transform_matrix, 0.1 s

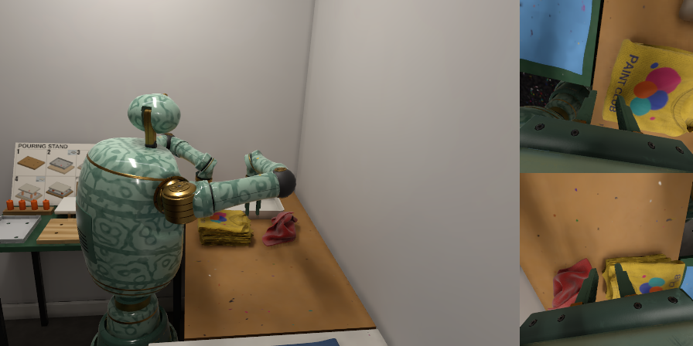R 471 -44 179, 1 0 -100, -94 35 -1, 30. L 340 154 127, -11 5 -99, 87 -48 -12, 34. Base. Camera -396 -1235 878, 56 75 -34, 81 -58 7
right matrix: -0.354 -0.935 0.006 0.471 -0.935 0.354 0.000 -0.044 -0.002 -0.005 -1.000 0.179; gripper: 0.030
left matrix: 0.481 0.869 -0.115 0.340 0.876 -0.479 0.047 0.154 -0.014 -0.123 -0.992 0.127; gripper: 0.034
base: 0.000 0.000 0.000

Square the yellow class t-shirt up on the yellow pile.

left matrix: 0.481 0.869 -0.115 0.341 0.876 -0.479 0.047 0.154 -0.014 -0.124 -0.992 0.129
